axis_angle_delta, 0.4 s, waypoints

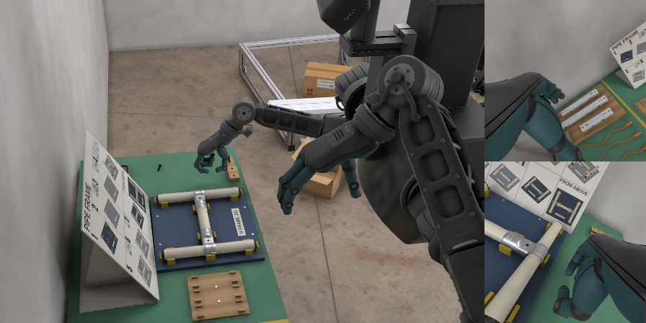R 379 -478 817, 0 16 -99, 100 2 0, 10, tips 17 29 107, 18 63 108, 6 44 74, -10 40 67. L 293 246 1296, 0 0 -100, -100 0 0, 96, tips 15 12 123, 21 -106 124, 4 -106 125, -13 -107 122. Base. Camera 544 908 1848, -15 -80 -58, -99 17 2

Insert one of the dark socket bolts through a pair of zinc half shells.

right position: -5.9 -11.0 -0.3; rotation: 0.99 0.07 -0.13 8.1; gripper: 0.6; thumb: 0.1 0.2 -0.1; index: 0.0 -0.2 -0.1; middle: 0.0 0.0 -0.1; ring: 0.0 0.0 -0.1
left position: 0.0 0.0 0.0
base: 0.0 0.0 0.0
